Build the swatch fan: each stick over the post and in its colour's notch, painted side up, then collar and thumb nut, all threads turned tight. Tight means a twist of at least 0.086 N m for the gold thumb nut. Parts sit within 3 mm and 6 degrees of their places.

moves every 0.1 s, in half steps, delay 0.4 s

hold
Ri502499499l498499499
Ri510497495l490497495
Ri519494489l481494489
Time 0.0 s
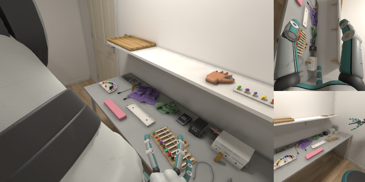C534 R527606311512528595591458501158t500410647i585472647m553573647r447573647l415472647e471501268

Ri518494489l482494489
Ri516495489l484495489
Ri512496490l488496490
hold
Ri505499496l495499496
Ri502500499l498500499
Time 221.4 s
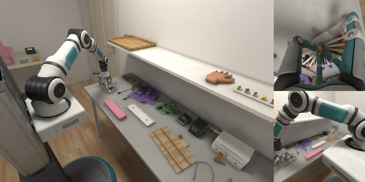C534 R430671529500600500578500562026t500478633i602467638m512517633r488517633l397466637e418545449

hold
R505482492i501499499
R512466485502496499500
R525456469506492498500
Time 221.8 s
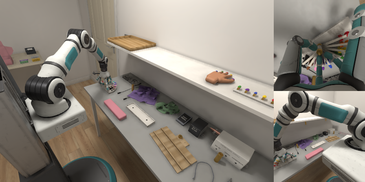C534 R430671529500600500578500562028t500478632i611464630m513518633r487517633l388464630e418545449

R538454456509490496500
R545454448516488495500
R546456446517486494500
R539464454515488493500
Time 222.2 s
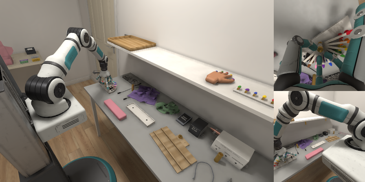C534 R432667527501600501577499564028t500478632i613463629m513518633r487517633l387463629e419539446

R531476466513492494500
R516488480
R505494492
hold
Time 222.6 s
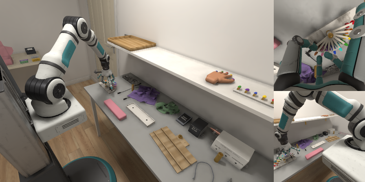C534 R442657517504599513570488570028t500478632i613463629m513518633r487517633l387464629e422524435

R499498498
Rt500500501
Rt500492507i496501503m505506506r495507506l504501503
Rt500473515i488504510m517523515r483524515l512504509
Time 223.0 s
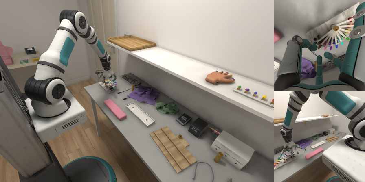C534 R444655514505598517568484571028t500478632i613463629m513518633r487517633l387464629e423522433

Rt500452516i479507515m530541516r470542516l521507514
Rt500446508i477508514m532544508r468544508l522507513
Rt500458500i482506510m526536500r474535499l517505509
Rt500476496
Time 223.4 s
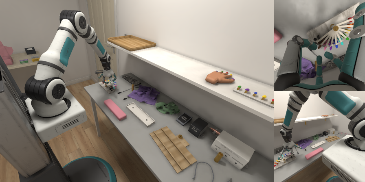C534 R444655514505598517568484571044t500469640i609464632m518524639r482524639l392465633e423522433

hold
hold
Rt500499500
hold
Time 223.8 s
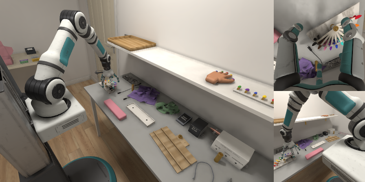C534 R444655514505598517568484571157t500414648i587472646m551570648r449569648l413472646e423522433

R502496496t500505500i499501500m499498500r501499500l503501501
R512488485500496500500t500509500i495502500m497496500r503496500l506502501
R527478471501492497500t500511500i492503500m495493499r505493500l509503500
R548476453504490495500t500510500i490503500m494492500r506492500l510504500
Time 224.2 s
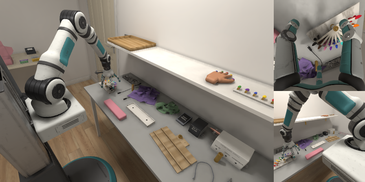C534 R444655514505598517568484571158t500410647i585472647m553573647r447572647l414472646e423522433

R564478437506486494500t500508500i490503500m494492500r507491500l510503500
R574480426506482491500t500506500i490503500m494492500r507491500l510503500
R578480421509480487500t500504500i490503500m494492500r507491500l510503500
R580484420506478484500t500504500i490503500m494492500r507491500l510504500
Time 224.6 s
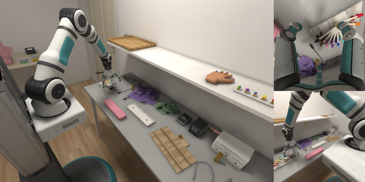C534 R450652508506598518565482574144t500422647i577475647m548566647r452565647l423475647e425518428

R578486421504476481500t500505500i490503500m494491500r507491500l510504500
R578490421500474481500t500507500i490503500m494491500r507491500l511504500
R580492420495474482500t500508500i490503500m494491500r507490500l511503500
R581496422492472484500t500508500i490504500m493491500r507490500l511503500
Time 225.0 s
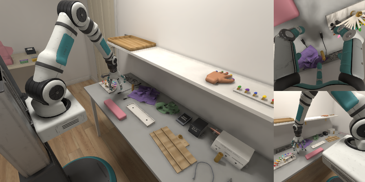C534 R467648493511596525551473582123t500428647i565479647m541556647r460555647l435479647e431510418

R581496422489470486500t500508500i489504500m493491500r507490500l511503500
R580498420489470486500t500508500i489504500m493491500r507490500l511504500
R580498420488470484500t500508500i489504500m493491500r507490500l511504500
R581498422486470485500t500509500i488504500m493490500r507490500l512504500
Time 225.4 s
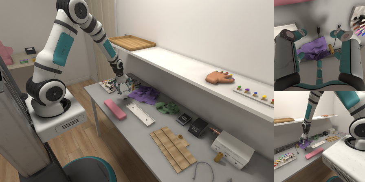C534 R484647476519595526529469591100t500437647i554482647m534546647r468544647l447483647e436507409

R581498422484470486500t500510500i488504500m493490500r507490500l512504500
R582498421485468488500t500511500i488504500m493490500r507490500l512504500
R581498419485468488500t500512500i488503500m493490500r503495500l511503500
R580498420484468486500t500512499i494502499m496495499r503495499l506502499
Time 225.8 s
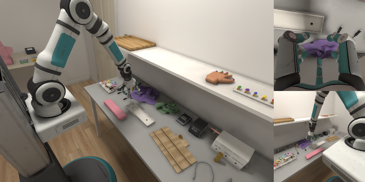C534 R502647460523595522505476597076t500447647i541487647m526536647r477533647l460487647e442507403

R581498422484468486500t500512499i495502499m496495499l504501499
R581498422484468489500t500511500r502497500
R581498422484468489500t500501500i495501499m497496499r502497499l504501499
R579500423484468489500t500503498i491503497m494492497r506493497l509503497
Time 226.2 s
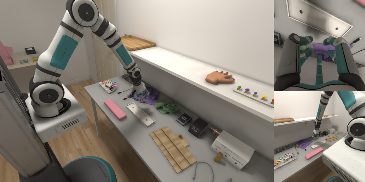C534 R520647443526595518480488597051t500461647i529491647m518525647r482524647l472491647e449508397

R578502421485470491500t500502500i499500500m500499500r501500500l501500500
R579506423486472493500t500501500i501500500m500501500r500501500l499500500
R579512423484472494500t500503499i498500499m499499499r501498499l502501499
R577520424482472502500t500500501i503499501m501502501r498502501l497499501
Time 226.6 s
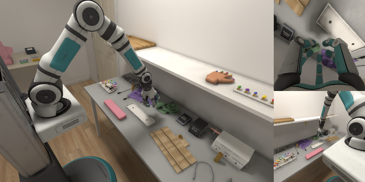C534 R537647426530595513456501590039t500468646i524492646m515521646r485520646l476492646e457511391

R577526427483474511500t500500501i501500501m501501501r499501501l499500501
R575534428486476519500t500502499i498501499m499498499r501498499l502501499
R571540433486478523500t500501500i502499501m501501501r499501501l498499501
R565544439488480526500t500502500
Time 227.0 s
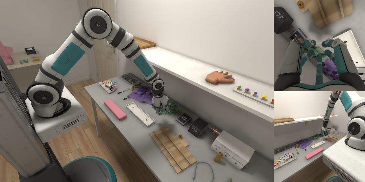C534 R555650410529595509438512578035t500471645i522493645m514520645r486519645l478493645e467518385

R563546443492482524500
R558546446493484519500
R550546451496486512500
R533542467497490507500
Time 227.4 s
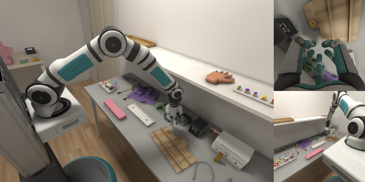C534 R570659395511599503424507565036t500472646i524492646m515520646r485520646l476492646e482536380

R515534486
R503520498
hold
hold
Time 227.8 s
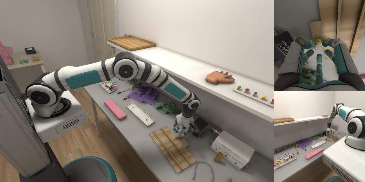C534 R580670385499600500417499556037t500473646i526491647m515521647r485521647l475491647e491557376

hold
hold
hold
R495496503
hold
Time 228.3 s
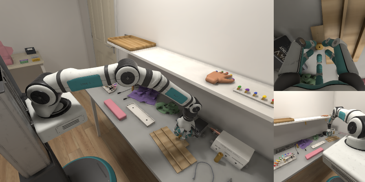C534 R581672385500600500417500556037t500473646i526491647m515521647r485521647l475491647e492560376

hold
R497498499
hold
hold
hold
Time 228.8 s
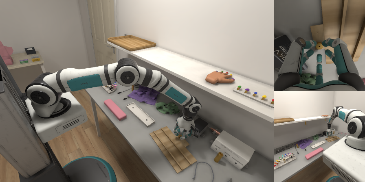C534 R581672385500600500417500556037t500473646i526491647m515521647r485521647l475491647e492560376

hold
hold
R497510499
R498522501
R498526501
R498522501
R496512500
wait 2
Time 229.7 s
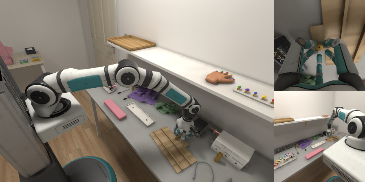C534 R581676385500600500417500556037t500473646i526491647m515521647r485521647l475491647e493563377

R497498499
hold
hold
Rt500503500i497501500m498497500r502497500l503501500
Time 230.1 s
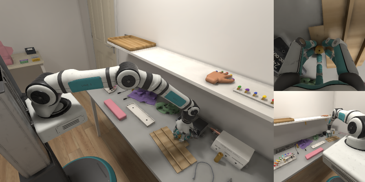C534 R581678385500600500417500556037t500473646i526491647m515521647r485521647l475491647e493564377

Rt500504500i495502500m497496500r503496500l505502500
Rt500504500m497496500r503496500
Rt500504501i495502500m497496500r500499500l505502500
Rt500504500i495502500m497496500r500500499l505502500
Rt500505500i495502500m497496500l505502500
Rt500506500i494502500m497495500l505502500
Rt500505500i499500500m499499500l501500500
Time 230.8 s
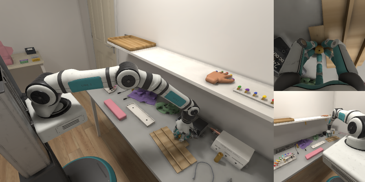C534 R581678385500600500417500556030t500477646i521493647m513518647r486519648l479493647e493564377

Rt500502499i496501498m497496498r502498499l505501498
Rt500504497i491502495m495492495r505494497l510502495
Rt500507495i487504493m492488492r507490495l514504492
Rt500508495i487504493m492488492r507491495l515504492
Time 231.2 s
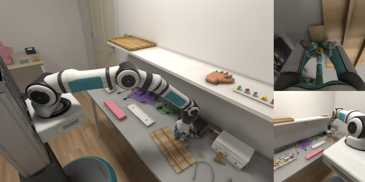C534 R581678385500600500417500556025t500482647i518495648m511515648r486519647l481495648e493564377

R497494499r505493496
R497488499t500507496l514503493
R500480500
R498478501
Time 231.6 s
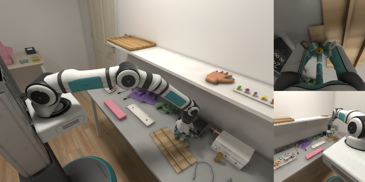C534 R581678385500600500417500556020t500483646i517495647m510514647r488516645l482495647e493564377

R498476501
R497476499
R497482499
R497492499
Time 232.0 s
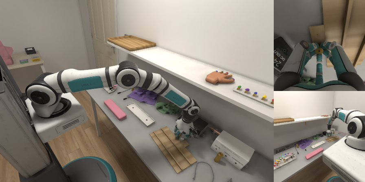C534 R581676385500600500417500556020t500483646i517495647m510514647r488516645l482495647e492562377

hold
hold
hold
R492478505500498500500
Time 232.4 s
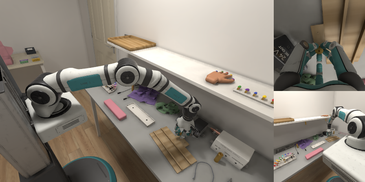C534 R581672385500600500417500556020t500483646i517495647m510514647r488516645l482495647e492560377

R484460512501496497500
R466446532502492492500m494488493r505494496
R445446547502488484500
R435442558502484477500
R430444561504482473500
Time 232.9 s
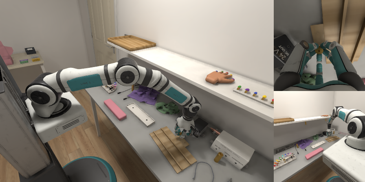C534 R580670386500600500417500555020t500483646i517495647m510514647r488516645l482495647e491555377

R427448564504480473500
R423456566504480473500
R421462570505478478500
R419470571503476486500
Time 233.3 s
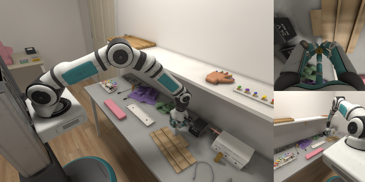C534 R569658396514599502412511547020t500483646i517495647m510514647r489516645l482495647e479531382

R419478571500474493500
R419486574499474498500
R420492575498472501500
R420496575497472502500l514502492
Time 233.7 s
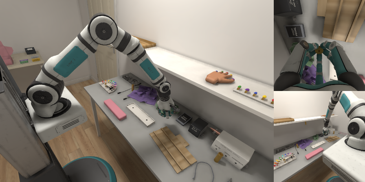C534 R553649411531595509409526533020t500483646i517495647m510514647r489516645l482495647e464516386

R419498574497472502500
R421498572498470501500
R421498572498470501500
R420498575497470499500
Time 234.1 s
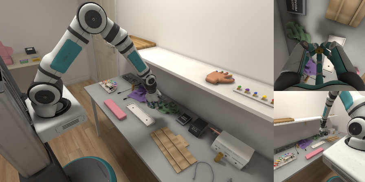C534 R536647428530594514405529514020t500483646i517495647m510514647r489516645l482495647e456510392

R420498575497468499500
R421498572500468500500
R421498572500468500500
R421498572499468498500
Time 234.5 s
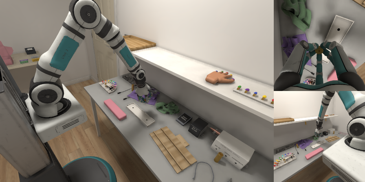C534 R519647444527595517404528492020t500483646i517495647m510514647r489516645l483495647e448508398

R419498574499470498500
R422498574500470500500
R422498574500470500500
R421498572499470498500
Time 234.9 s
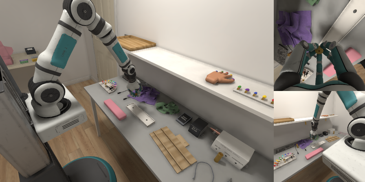C534 R502647461523595522409529469020t500483646i517495647m510514647r489516645l483495647e441507404

R421498572499470498500
R422498574502470499500
R421500572502472499500i487503493r505495497l514502493
R421502572500474500500
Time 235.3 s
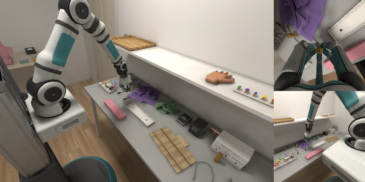C534 R484647477519595525419530449020t500483646i517495647m510514647r489516645l483495647e435508411

R421506572497474502500
R423510573491476504500
R424514575483476506500
R424518575475478509500
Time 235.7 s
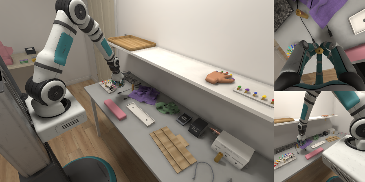C534 R467647494515595528432531433020t500483646i517494647m510514647r489516645l483495647e429510418

R423524573472480508500
R425528572474480507500
R432530565480484506500
R442530554486488504500
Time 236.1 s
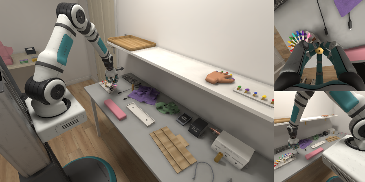C534 R450650510507598520445521419020t500483646i517494647m510514647r489516645l482495647e424519430

R459528536492492503500t500507497i487505493r504495497l514501493
R479524518498494501500
R492514505
hold
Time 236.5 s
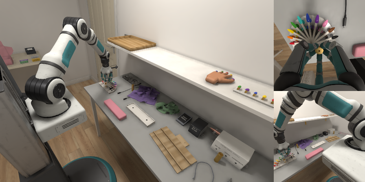C534 R434657525501600502456502410020t500483646i517494647m510514647r489516645l482495647e419535444

hold
hold
hold
hold
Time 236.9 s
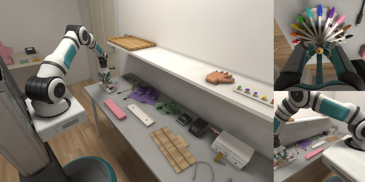C534 R430662529500600500459500409020t500482646i517495647m510514647r489516645l483494647e418540447

R504498495
hold
R501496494
hold
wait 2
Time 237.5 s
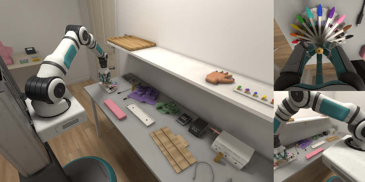C534 R430662529500600500459500409020t500482646i517495647m510514647r489516645l483494647e418540446

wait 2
R501502497
R501506497
R499506498
R499502498
R501500497
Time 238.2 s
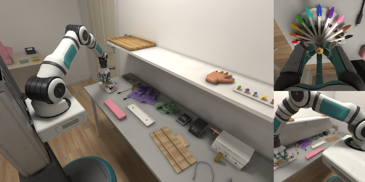C534 R430662529500600500459500409020t500482646i517495647m510514647r489516645l483494647e418540446

R501500497
R501500497
R501500497
hold
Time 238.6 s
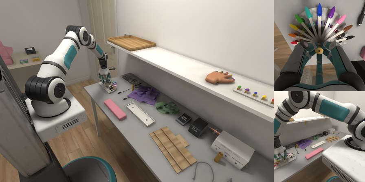C534 R430664529500600500459500409020t500482646i517495647m510514647r489516645l483494647e418540447

hold
R498498497
Rt500507496m494488492r503495497l514502493
hold
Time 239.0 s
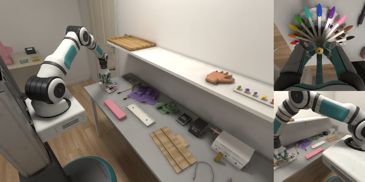C534 R430664529500600500459500409020t500482646i517495647m510514647r489516645l483494647e418541447

hold
R501498497
R501502497
R501504497
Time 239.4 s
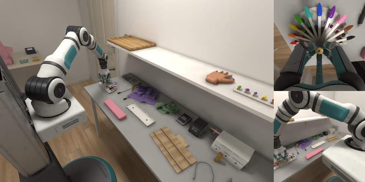C534 R430664529500600500459500409020t500482646i517495647m510514646r488515645l482494647e418541447

hold
R499500498
hold
hold
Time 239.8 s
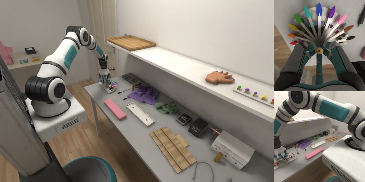C534 R430665529500600500459500409020t500482646i517495647m510514646r488515645l482494647e418541447

R501500497500522500500i486503492m494488493r504496498l514503493
R501500497500550500500
R501500497500576500500
R501500497500594500500
R501500497500602500500
R501500497500606500500i487505493l514501493
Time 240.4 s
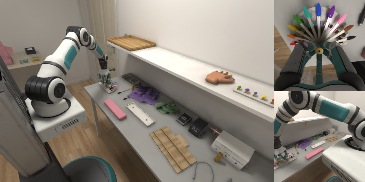C534 R430665529500600500449500414020t500483646i516494647m510514646r488516645l482495647e418541447

R501500497500606500500
R501500497500606500500
R501500497500606500500
R501500497500606500500
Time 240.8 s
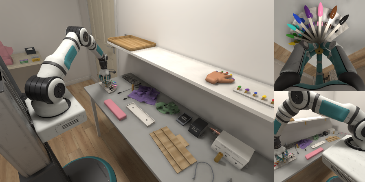C534 R430665529500600500406500466020t500483646i516494646m511514646r489516645l482495647e418541447

R501500497500606500500
R501500497500606500500
R501500497500606500500
R501500497500606500500
